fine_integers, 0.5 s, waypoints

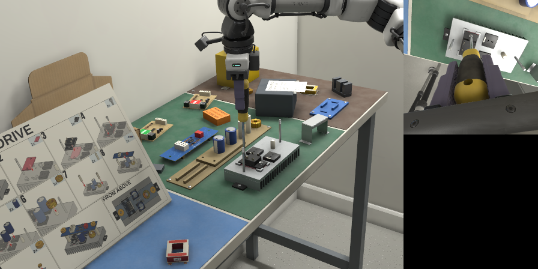R 649 233 196, 0 0 -100, 79 -61 0, 31. Base. Camera -306 831 697, 79 -41 -46, -49 -87 -7
64926,23311,19557,28134,13918,-16,3129,0,0,0

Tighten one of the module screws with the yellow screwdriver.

65169,22993,19349,31309,-2524,-34,2182,2,0,0
